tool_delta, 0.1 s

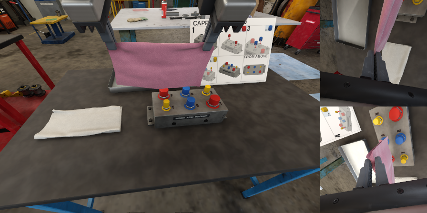R 118 107 333, 0 91 42, 0 42 -91, 8. L -122 107 332, 0 91 42, 0 42 -91, 3. Base. Head 0 45. Camera 382, 0 71 71, 100 0 0

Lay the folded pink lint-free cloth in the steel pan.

R500501499500500500496 L500500499500500500502 B533501536
